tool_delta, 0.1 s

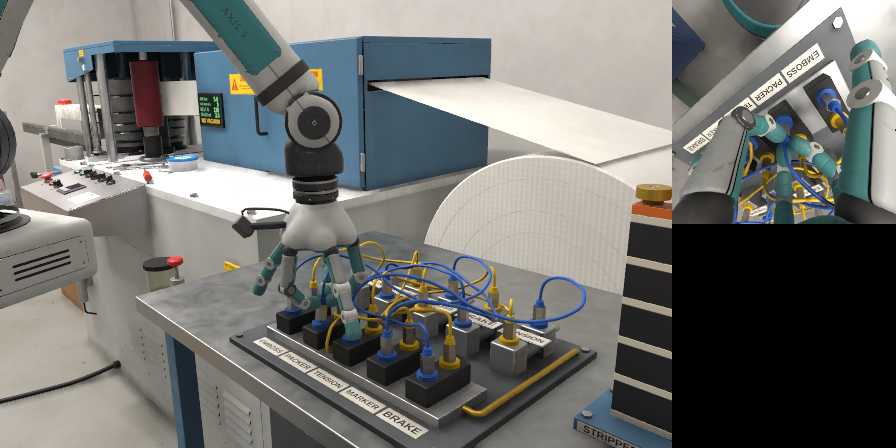R -31 309 729, 0 100 0, 76 0 65, 10, tips 0 -11 133, 102 -33 138, 8 11 134, -8 11 134, -106 -34 136. Base. Camera 1189, -1 26 97, 100 3 0

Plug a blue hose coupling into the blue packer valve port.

R502497513501501500490t500512491i498501501m492489491r508489491l500500499 B500500500
